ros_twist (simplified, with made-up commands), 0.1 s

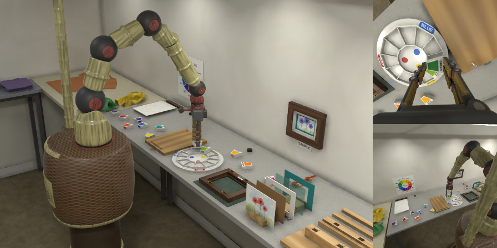R 568 37 892, 1 0 -100, 39 92 0, 47. Base. Camera -385 -1808 1846, 40 83 -38, 90 -44 0

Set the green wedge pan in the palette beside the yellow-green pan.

twist: {linear: {x: -0.018, y: 0.008, z: -0.020}, angular: {x: 0.00, y: 0.00, z: 0.00}}
gripper: {position: 0.041}
cmd_vel: {linear: {x: 0.000, y: 0.000}, angular: {z: 0.00}}
